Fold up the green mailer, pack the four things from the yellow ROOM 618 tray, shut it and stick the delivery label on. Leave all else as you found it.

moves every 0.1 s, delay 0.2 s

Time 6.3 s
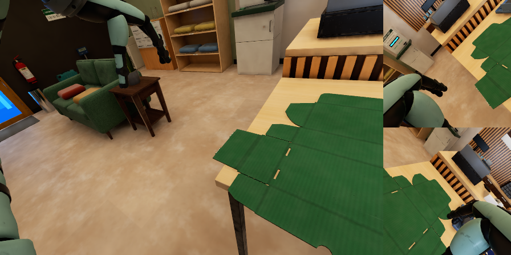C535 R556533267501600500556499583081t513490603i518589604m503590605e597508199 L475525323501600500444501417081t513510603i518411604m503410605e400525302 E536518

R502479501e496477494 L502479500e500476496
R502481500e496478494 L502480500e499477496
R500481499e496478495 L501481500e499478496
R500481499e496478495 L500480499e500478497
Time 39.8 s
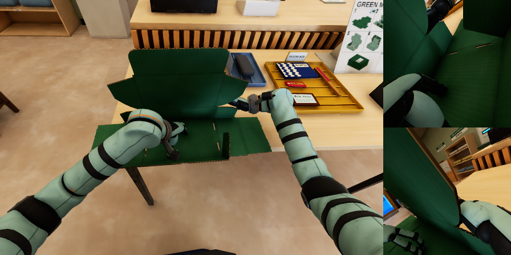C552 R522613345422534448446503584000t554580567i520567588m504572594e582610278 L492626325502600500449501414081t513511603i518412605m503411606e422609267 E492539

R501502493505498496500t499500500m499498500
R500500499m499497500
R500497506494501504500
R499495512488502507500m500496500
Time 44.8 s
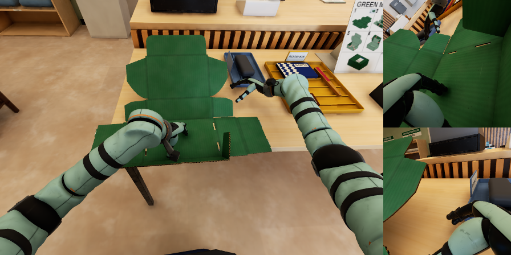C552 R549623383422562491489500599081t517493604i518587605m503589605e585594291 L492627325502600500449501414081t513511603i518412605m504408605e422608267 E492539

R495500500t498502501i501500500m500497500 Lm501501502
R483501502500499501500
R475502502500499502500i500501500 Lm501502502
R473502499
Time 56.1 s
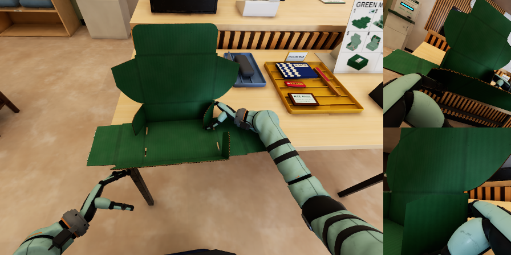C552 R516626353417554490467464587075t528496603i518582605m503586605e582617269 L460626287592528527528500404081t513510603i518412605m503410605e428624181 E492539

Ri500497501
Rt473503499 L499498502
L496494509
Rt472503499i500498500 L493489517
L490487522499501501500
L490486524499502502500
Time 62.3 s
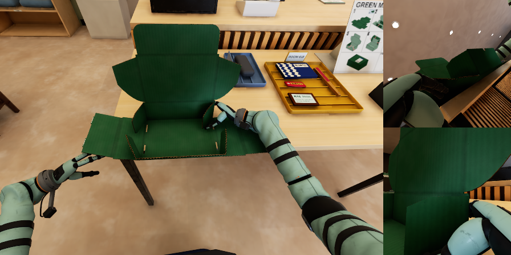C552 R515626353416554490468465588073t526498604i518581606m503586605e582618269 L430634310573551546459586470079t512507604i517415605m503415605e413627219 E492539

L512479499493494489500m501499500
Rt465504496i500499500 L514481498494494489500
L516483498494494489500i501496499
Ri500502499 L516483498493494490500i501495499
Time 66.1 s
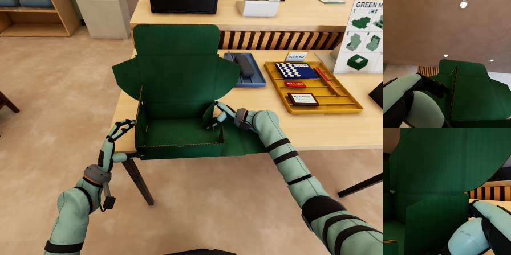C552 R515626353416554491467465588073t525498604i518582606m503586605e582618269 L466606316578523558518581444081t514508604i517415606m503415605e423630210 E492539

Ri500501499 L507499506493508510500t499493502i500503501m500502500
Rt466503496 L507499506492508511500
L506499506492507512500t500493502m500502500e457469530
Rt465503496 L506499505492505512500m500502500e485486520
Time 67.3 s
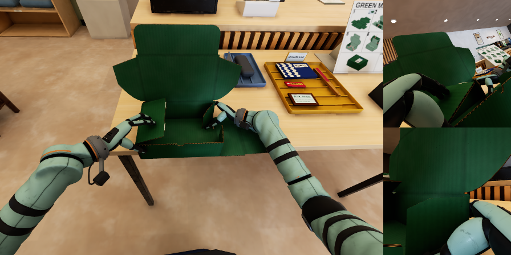C552 R515626353416554490468465588071t524499605i517580606m503586605e582618270 L472608319562573529470556422072t513503605i517419606m503418605e396615235 E492539

Ri500500499 L498506503494490498500t499500500
L496506503494489497500i500498500
Rt467502496i500502500 L496508503494488497500t499500500
L496509503495486497500t499500500m499502500
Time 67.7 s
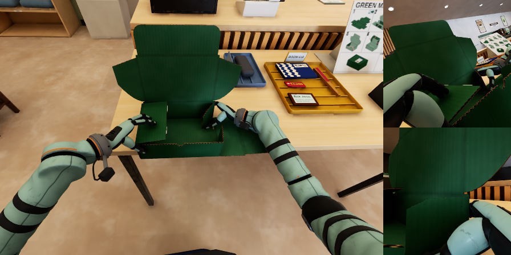C552 R515626353416554491468465588071t524499604i517579607m503586605e582618270 L471610320559576528476549416074t514504605i518418606m504416605e399617235 E492539

L497511502496490499500
Rt467502496 L500513500496497501500m498502500
Ri500500499 L501512500496500501500
Rt467502496i500501499 Lt500497500i500502500m497504501
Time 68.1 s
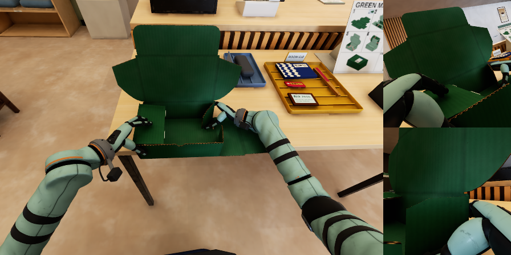C552 R515626353416554491468465588071t525500604i517581607m503586605e582618270 L469613320557575533492545411078t513505605i518416606m507414605e407623230 E492539

Ri501503499 Lt500502499i500499499m498504501
Lt500503499m497504501
Ri500501500 Li500498500m497505502
Rt466502496i500499500 Lm497506502
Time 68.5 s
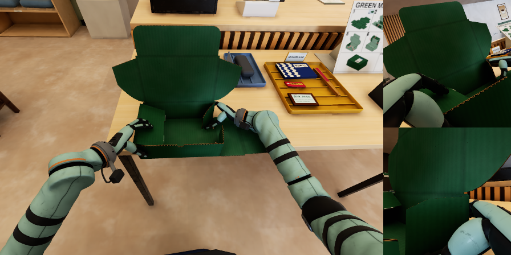C552 R515626353416554491468465588072t525500604i517582606m503586605e582618269 L470615320556576532492543410077t513504605i518417606m506411604e407623230 E492539

Lm496507502
Ri500499500 L500503502498500501500t500502500i500499500m496506502
Ri500499501 L500502501496505503500m496506502
Rt465503496i500498501 L500500501494510505500i500498499m495506501
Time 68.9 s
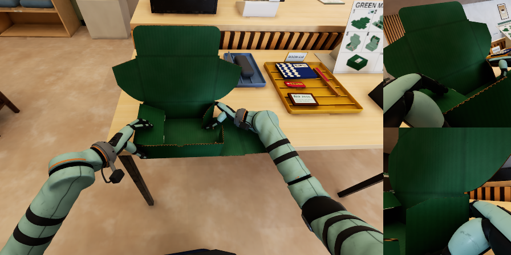C552 R515626353416554491468464588072t524500604i518582606m503586605e582618270 L470615320556577532492543410081t513507604i518415606m506411605e407623230 E492539

L500499501493512506500t500502499i500498499m496504501
Rt466503496 L500498501493512506500t500501500m497505501
Rt467502496i500500499 L499498501494513508500t500502500i500496499m498504501
Ri500501499 L497499501496514510500t501500500i500497499m499505501
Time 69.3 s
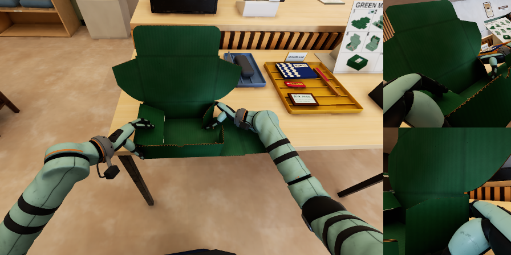C552 R515626353416554491468465588071t524499604i518581607m503586605e582618269 L470614319554582521478538410081t513509604i518415606m502411605e400617236 E492539

Ri500502499 L496500501497514511500t500501500i500496499m499503501
Ri500502500 L496500501498513511500m500503501
Ri500500501 L496499502499513510500e494484516
Rt465503496 L497500503500513509500m501504500
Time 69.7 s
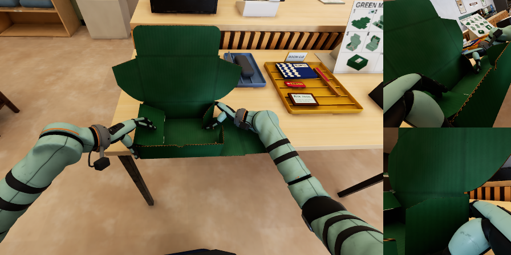C552 R515626353416554491468465588072t524499604i518581606m503586605e582618269 L468614319542590506453528416081t513510603i518412605m501411606e392605247 E492539

Rt466503496i499498500 L497501503501513509500
Rt465504496 L497500503502513509500
Rt465503495i500501499 L498500504502513508500m501505501
L498501504501512508500t500497501i500503501m501508501
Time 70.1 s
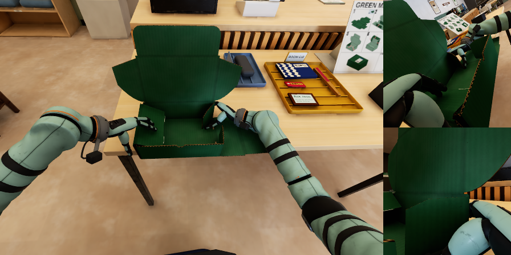C552 R515626353416554491468465588071t524499604i517580606m503586605e582618269 L466614319530595501434521428081t513511603i518411604m502410605e390599253 E492539

Rt464503495 L499501505502514508500m501508500
L501502508504516507500t500495501i500504501m500504500
Ri500499500 L502503510505517506500t500495502m500501501
Ri500499501 L502504510505516505500t500492502i500504501m500500501
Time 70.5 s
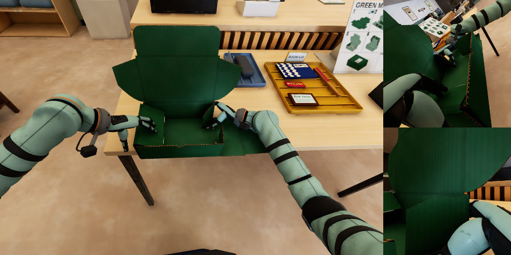C552 R515626353416554491468465588072t524499604i517582606m503586605e582618269 L465614321519598500418515445081t513508604i518413605m503413605e391595259 E492539

Ri500498501 L502503509504513504500i500503501
L502502507502510502500t500494501i500503501m500502500
L503503506502509501500
L503503507502508502500
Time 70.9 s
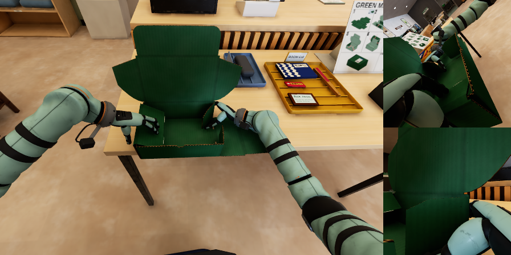C552 R515626353416554491468465588072t524499604i517581606m503586605e582618269 L466615325513599504407513466073t513501606i518417606m504413605e395594264 E492539

Ri501500500 L503503507502508502500i500502500m500501500
Ri501501500 L503503506502508501500
L502504507500507502500m500501500
Ri500501500 L502506507498506504500t500499499m500501500
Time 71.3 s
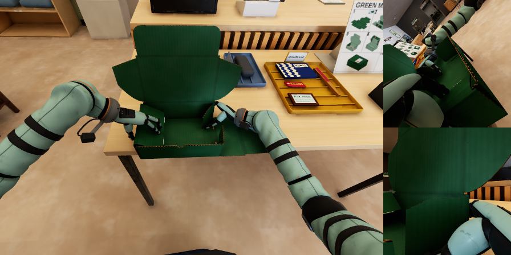C552 R515626353416554491468465588071t524499604i517580607m503586605e582618269 L467616327512599505403513477069t513498606i518418606m504415605e397594266 E492539

Ri500501500 L503507507497506505500i500502500
Ri500501499 L503508507497506506500m500501500
Ri500501499 L501510506498504508500t500499500i500503500m500502500
Ri499502499 L498513505498501511500t500498500i499504500m500503500
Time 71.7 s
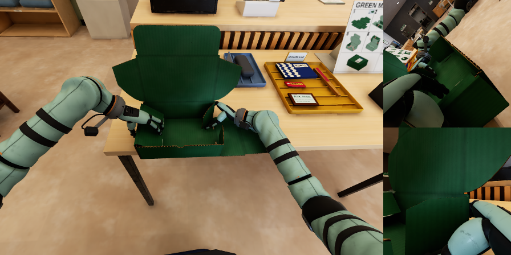C552 R515626353416554491468465588072t524499604i518582606m503586605e582617269 L468619329508600502401508488067t513497606i518419606m504416605e401592270 E492539

L497514504499500510500t500497500
L498513504500500506500m500502500
Ri500499500 L499510503500500503500i500503500
L500507502499500502500
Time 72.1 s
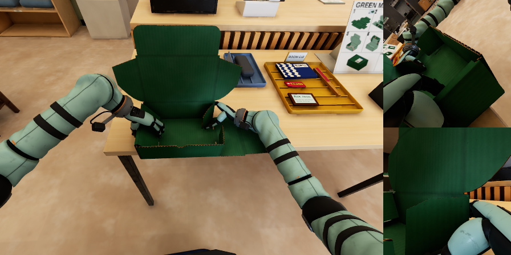C552 R515626353416554491468465588073t524499604i517584605m503586605e582618269 L467624331494600500401494491063t513495605i518421606m504418605e404589275 E492539

Ri500498501 L501506502
hold
Ri501498500
Ri501498500
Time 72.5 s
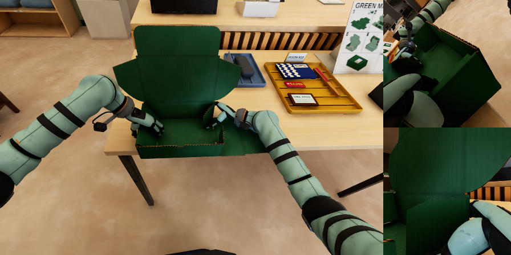C552 R515626354416554491468465588072t524500605i517583606m503586605e582618270 L466625332492600499401492491062t513495605i518422606m504419605e405589275 E492539

hold
L500506502
Rt465502494
Ri500499500 L500505502
Ri500499501 L500504501t499497500m500501500
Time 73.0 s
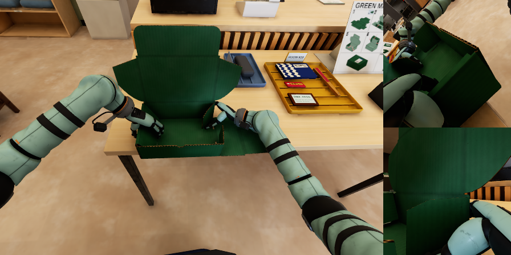C552 R515626354416554491468465588071t523500605i518581606m503586605e582618270 L466625332492600500401492491062t513495605i518422606m504419605e405589275 E492539

Rt466503495 L499504501t499496500i500503501
Ri500499500 Lt499496500i500504501m500502500
L499502501t500493499i500508500m500504500
Rt465503495i500500499 Lt500493499i500509500m500505500
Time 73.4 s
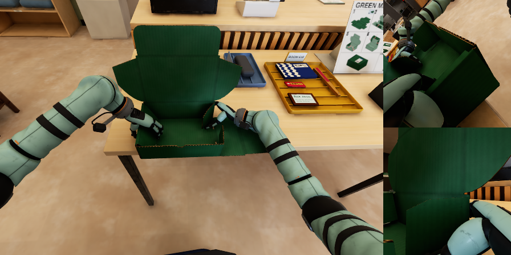C552 R515626353416554491468465588072t524499604i518581607m503586605e582618269 L466625332492600499401492491060t513493605i518422606m504420605e405590275 E492539

Ri499502499 L499501501t500492499i500511500m500506500
Rt465503495i499502500 L499501501t500491499i499513499m500507500
Ri500500501 L499501501t501490498i499514498m500508499
Rt466503496 L499501501t501489498i499513498m500509499
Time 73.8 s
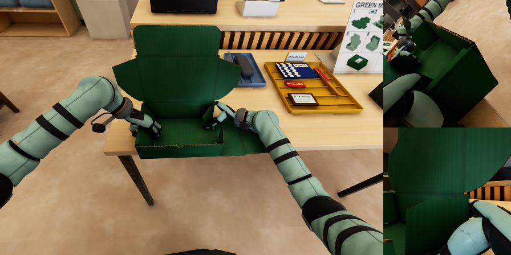C552 R515626353416554491468465588071t524499604i518580606m503586605e582618269 L465626331492600499401492491047t513486604i518427606m504425605e404590274 E492539

L498501501t501489498i500513498m500509499
Lt500490498i500515497m500508499
Rt466502495i500501499 L498501501t500491498i500517497m500508499
Ri500502499 Lt500490497i500517496m500508498
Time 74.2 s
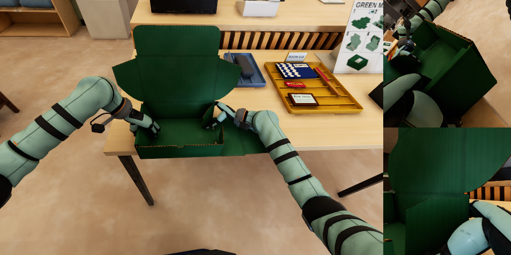C552 R515626353416554491468465588071t525499605i517580607m503586605e582618269 L464626331492600499401492491026t514474603i518436605m504435605e404590274 E492539

Ri500503499 Lt500489497i499517496m500508499
Rt466503496 Lt500487496i499516496m500507499
Lt501486496i499516496m500506499
Lt501485494i500515495m500506498
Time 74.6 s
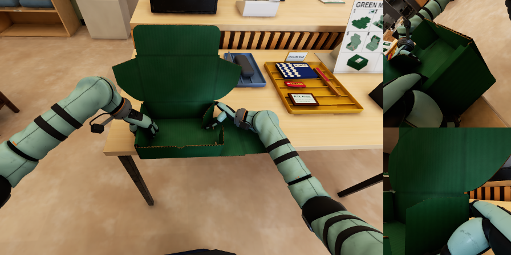C552 R515626353416554491468465588073t525499604i517582606m503586605e582618269 L464626331492600499401492491016t513471602i518443605m504441604e404590274 E492539

Lt501483494i500515495m500506499
Lt501482493i499515495m500505499
Ri500499500 Lt501481492i499515494m500505499
Lt501480491i499514495m500505499
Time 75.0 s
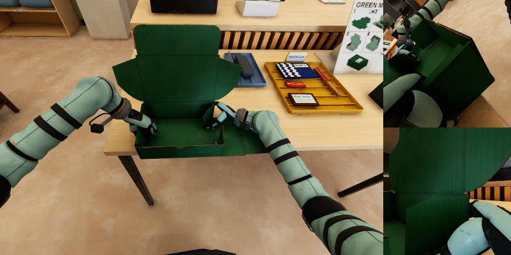C552 R516626353416554491467465588073t525499604i517583606m503586605e582618269 L464626331491600499401491491008t513468602i518449604m504447603e404590274 E492539

Lt502479491i500513495m500505499
Ri500499500 L501501501500500499500t502477489i499514494m500505498
Rt466502496 L501503500500500497500t502475488i499516493m500506498
Ri500499501 L501505500500500496500t502474487i499517492m500507497
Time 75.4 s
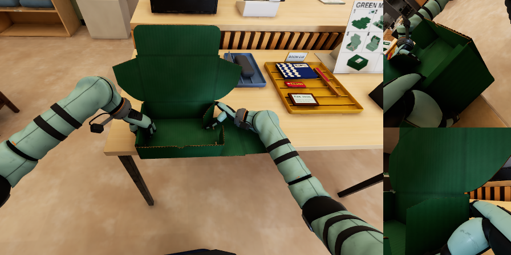C552 R516626353416554491467465588072t525499604i517582606m503586605e582618269 L464626331491600499401491491004t513468603i518451604m504450603e404589274 E492539

Rt467502496i500499501 L501507500500500496500t503474487i500517493
Ri500498500 L501508500500500496500i499516493
Ri500498500 L500510499500500496500
L500511499t504472485i498516492
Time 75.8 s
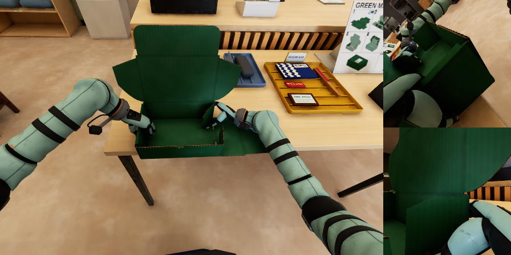C552 R515626353416554491467465588071t525499605i517581606m503586605e582618269 L464626332496600500401496491004t513468603i518453604m503451603e403591273 E492539

Ri500501500 Lt504473487i499515493m501505498
Lt502486495i499507497m500502499
Rt466502495 L500511499500501497500t499500500i497500500m500499500
Rt467502496i501500500 Lt500501500i498499500
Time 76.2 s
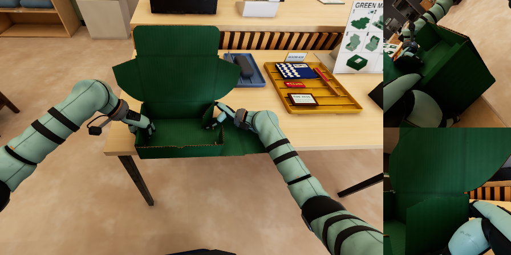C552 R515626354416554491467465588071t525500604i517581606m503586605e582618270 L463627332498600500401498490004t513469603i521454604m504452603e403592272 E492539

Rt466503496 Lt500500499i499497500m500498500
L498509500t500500499i500497500m500497500
Rt465503496 Li499497500m500498500
Rt464503495 L498509500500500499500i499499500m500500501
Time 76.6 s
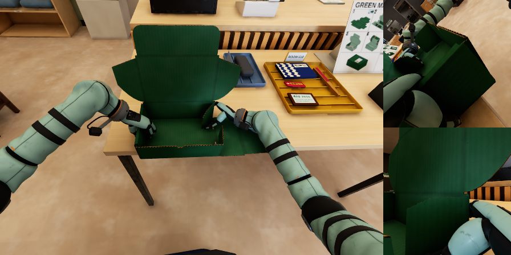C552 R515626353416554491468465588071t524500604i518581606m503586605e582618270 L464627332499600500400499491010t512473604i518451604m503450603e403592272 E492539

Lt501498499m500501500
Ri499500500
hold
Lt501497500
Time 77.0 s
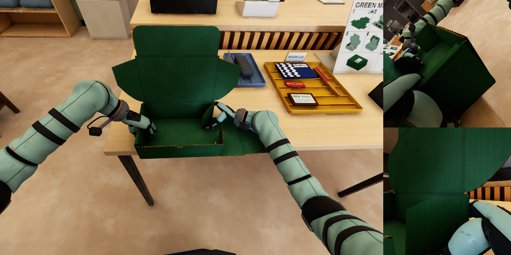C552 R515626353416554491468465588071t524500604i517581606m503586605e582618270 L464627332499600500400499491011t512473604i517450604m503450603e403592272 E492539

Ri500499500
hold
Lt501497499
Li500500501
R499505501502502501500 Lt501496499
R499500501499505503500
R499495502497506504500
R500492502496506504500t471503495
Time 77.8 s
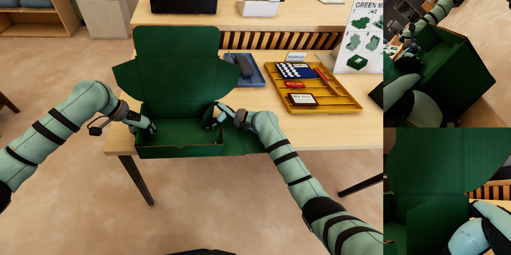C552 R515625353415552491470466589071t520499604i517581606m503586605e582618269 L464627331500600500400500491010t512473603i517451604m503450603e403592272 E492539

R504494501494507504500t477503494i500501500
R509497501490509503500t486501496i500505499
R513498501488509503500t493500498e510500493 Lt501495498i500499500
R513498501487509503500t499498499i500504499 Li500498500m500499500
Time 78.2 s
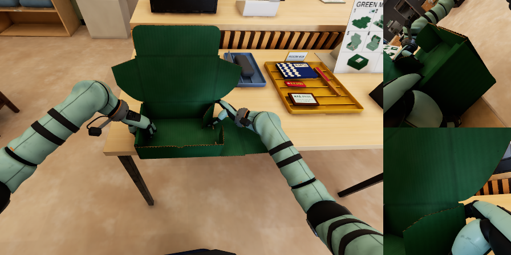C552 R516621353411546495482475595069t497502602i517581606m503586605e584618266 L464627331500600500400500491010t512473604i518451604m503450603e402592271 E492539

R512498501487510503500t504498501 L498509499500500500500t501500499i500494501m500496501
R512497501487509503500t507498502 L498508499500500501500t501500500i500493501m500496502
R517496502491505498500t513495503 L499508499499500502500t501505501i500487502m500493502
R523496503497500492500t514495503i500498500m500498500 L500507499499500503500t500503501i500489502m500497501
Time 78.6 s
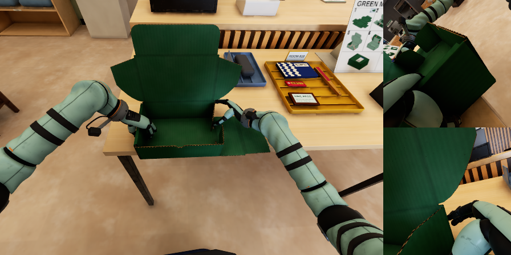C552 R523620353409541499498497600073t496500601i517586605m503586605e591616263 L464626330499600500400499491013t513474603i518450604m503447604e402592271 E492539

R532496503505497491500t512492501i500502499m500502500 L500507498500500503500t500509501i500483501m500491501
R543496502512495493500t507494500 L500507498500500502500t499503501i500487502m500495502
R549495499516494496500i500503500e512498488 L501506498499500502500t500507501i500480502m500489502
R549495498517495497500t502499500e506502487 L502506498499500503500t500501500i500484502m500492502
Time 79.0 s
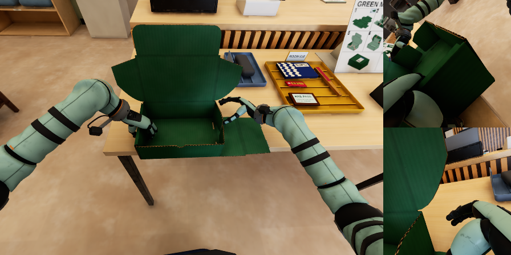C553 R535619354413550499496494600081t510493604i517586605m503586605e597612263 L464626330495600500401495491023t513479604i518444604m503443604e403591271 E492539

R543495491517495497500e506504484 L502506498499500503500t500506500i500478501m500485501
R536494480516495496500e507505479 L502506498499500503500t500500499i500482502m500489502
R528491469516495496500 L502506499500500504500t500505500i500478500m500486501
R521489459517494497500 L502506499500500504500t500501500i501480500m500491501
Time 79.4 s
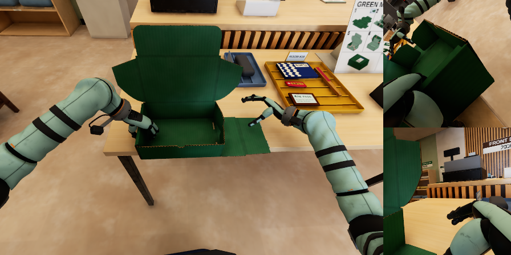C552 R555617351416554506487469594081t513491604i517588604m503588605e602612257 L464626330493600499401493491034t513484605i517439604m504436604e403590272 E492539

R518493455517494497500 L502507498499500504500t500507500i501476497m500488500
R516497455516494497500 L502507498499500504500t500503500i501481498m500493501
R512507458516494497500 L501507499499500504500t500508500i501479497m500489500
R509519460516494497500 L501507499499500504500t500508500i501482496m500487500
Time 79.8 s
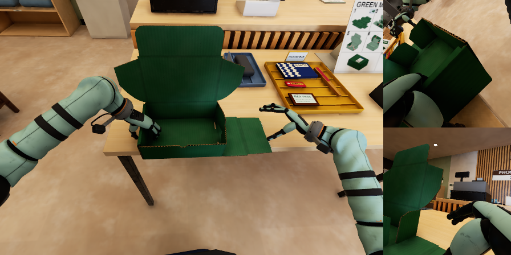C552 R566613331419557515476445580081t513491604i517588605m503588605e605617236 L465626330489599499401488491051t513489604i518423604m504427604e404589274 E492539

R506528462516494497500 Lt500507500i500484497
R505534463517494497500 L501507499500500503500i500493498
R505536463517493497500 Li500512503
R505536464516493496500 Li500517504m500489502
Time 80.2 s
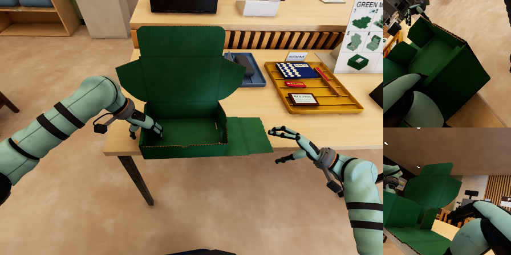C552 R569623317421557523468430564081t513491604i517588605m503588605e599621225 L465626330487599499401487491068t513496604i518406601m504424603e404588274 E492539

R502537471516494496500 Li500516503
R499539480516494496500 Li500517503m499489502
R493541495515494496500 Li499517502m499489502
R488542508515494496500 Li499516502
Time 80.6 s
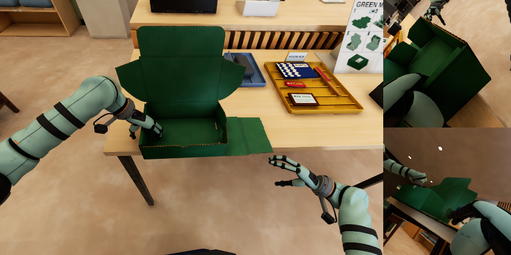C552 R571639303422554531460418541081t513491604i517588605m503588605e591624216 L465626330487599500401487490065t513497604i518415604m504424604e404588274 E492539

R490530510511496497500 Li500514501
R495512505504498498500 Li500511501
hold
hold
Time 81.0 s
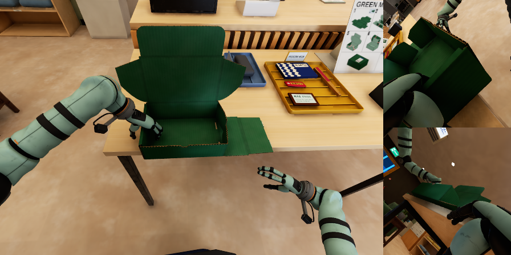C552 R567654305422550536454414521081t513491604i517588605m503588605e586627225 L465625330487599499401487490059t513497604i518425605m504425605e404588274 E492539

Lm499489501
Li500507500
hold
Li500506500
L498508499
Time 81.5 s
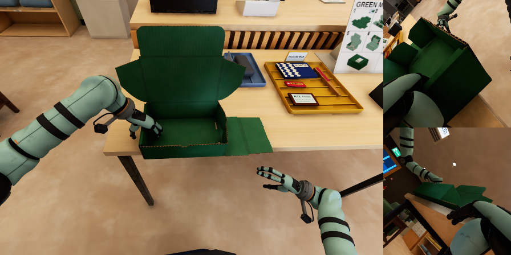C552 R567654305422551536453414521081t513491604i517588605m503588605e586627226 L465625330487599499401487490058t513497604i517428606m503424605e404588274 E492539

Li500496500
Li500493500m499491502
Li500493500m499492502
R498499504 Li500493499
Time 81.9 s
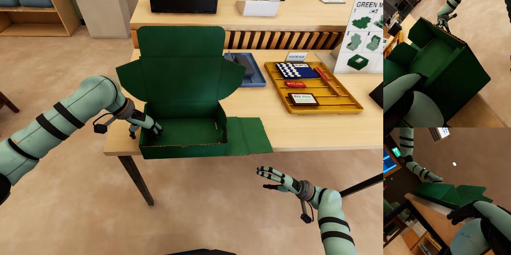C552 R567654305422551536453414521081t513491604i517588605m503588605e587627226 L465625330487599500401487490058t513497604i517430606m503423605e404588274 E492539

R494498515 Li500494499
R491498524 Li500495499m500493502
R490498527 Li500499500
R491491524 Li500501500
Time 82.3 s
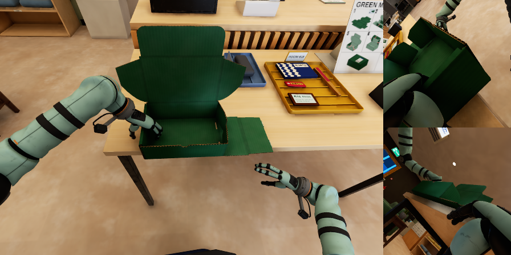C552 R565653311422551536454414521081t513491604i517588605m503588605e586628231 L465625330487599500401487490061t513497604i518423605m503423605e404588274 E492539

R495471513e498501503 Lm499493502
R498455503 Li500502500
R496454501m499504500
R493458502m498507500
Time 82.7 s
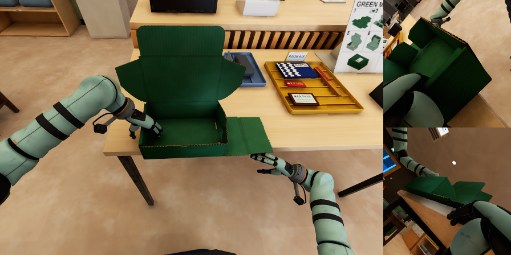C552 R563642317422552536453414521081t513491604i517588605m506583605e585628233 L465625330487599500401487490060t513497604i517424605m503424605e404588274 E492539

R489459505500498501500m497508499 Lm500493501
R484459507500497501500 Lm500494501
R480462508501497502500
R476467507501497502500 Lm499494502
